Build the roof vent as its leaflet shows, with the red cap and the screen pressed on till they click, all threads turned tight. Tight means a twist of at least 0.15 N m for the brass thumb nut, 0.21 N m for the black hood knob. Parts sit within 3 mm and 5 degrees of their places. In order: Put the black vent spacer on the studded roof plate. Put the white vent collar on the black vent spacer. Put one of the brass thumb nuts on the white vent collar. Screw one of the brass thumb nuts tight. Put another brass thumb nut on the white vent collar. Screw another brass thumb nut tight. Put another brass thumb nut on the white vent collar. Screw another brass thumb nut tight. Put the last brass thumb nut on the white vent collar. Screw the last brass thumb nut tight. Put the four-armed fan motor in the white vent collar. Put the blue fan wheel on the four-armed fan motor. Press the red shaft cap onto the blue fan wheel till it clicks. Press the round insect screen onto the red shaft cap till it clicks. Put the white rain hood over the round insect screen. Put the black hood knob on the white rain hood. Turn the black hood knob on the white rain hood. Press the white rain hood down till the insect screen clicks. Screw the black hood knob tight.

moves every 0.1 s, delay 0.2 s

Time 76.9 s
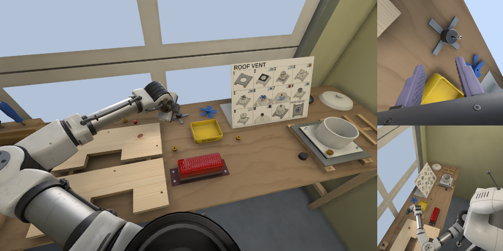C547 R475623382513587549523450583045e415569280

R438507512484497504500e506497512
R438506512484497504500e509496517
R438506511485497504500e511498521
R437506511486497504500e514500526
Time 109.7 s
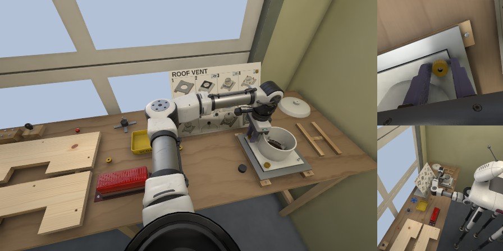C547 R566637358500600500469500595031e480581332

R500500500500439500500e500500500
R500500500500439500500
R500500500500439501500
R500500500500439501484e501503500
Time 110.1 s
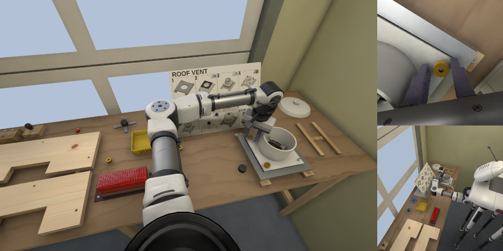C547 R566637358500600500407500536031e480582332

R500500500500439500500
R500500500500443500500e500501500
R500500500500464500500
hold
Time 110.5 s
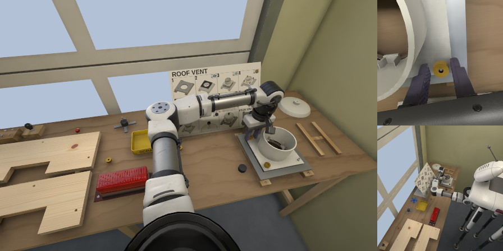C547 R565637358500600500413499451022e480584332

R500500500500498500500
R500500500500500500492
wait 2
R501500500500525500500
R501500500500549500500e500498500
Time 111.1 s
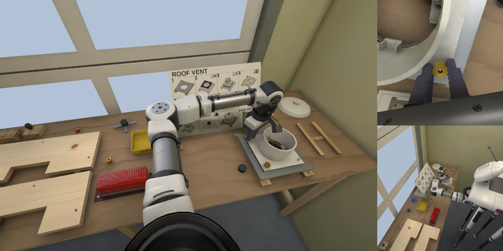C547 R565637358500600500419499441021e480584332

R501500500500560500500
R501500500500561499500e499497500
R501500500500562499500
R501500500500562499500e499496500
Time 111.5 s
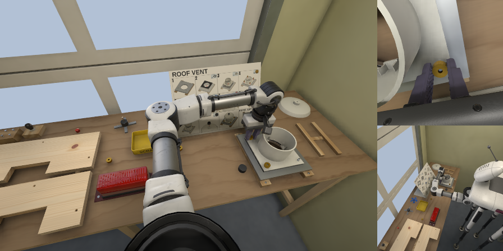C547 R565637358499600500400499504021e480583332

R501500500500562499500
R501500500500561499500e499497500
R502500500499561499500
R502500500499562499500e500498500
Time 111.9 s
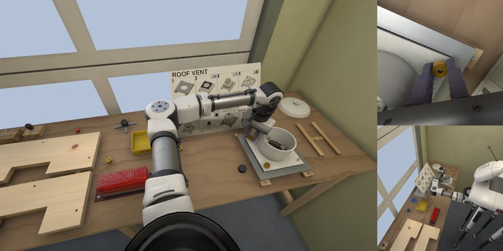C547 R565638358499600500441500581021e480582332

R502500500500562499500
R502500499500561499500e499497500
R502500499500561499500
R502500499499562499500e499496500
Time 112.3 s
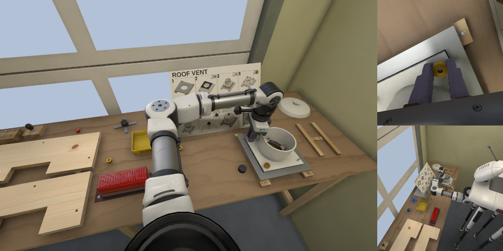C547 R565638358499600500525500597021e480581332

R502500499499562499500
R502500499499562500500
R501500499500562500500e500498500
R501500499499562499500
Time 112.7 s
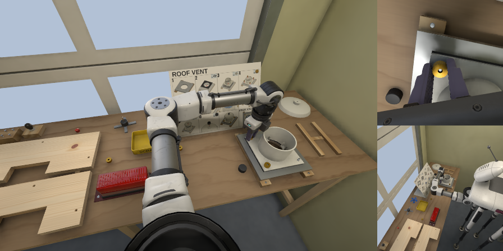C547 R565637359499600500591501542021e480580332

R501501499499561499500e500499500
R501501499500561500508
R501501499500562500500e500499500
R501501499499554499510
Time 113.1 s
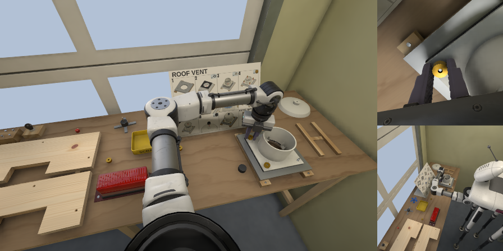C547 R565638359499600500589501455021e480580332

R501501499499512500500e500499500
R500500499500467500500
R500499500500444500500e499498500
R500500500500439500500
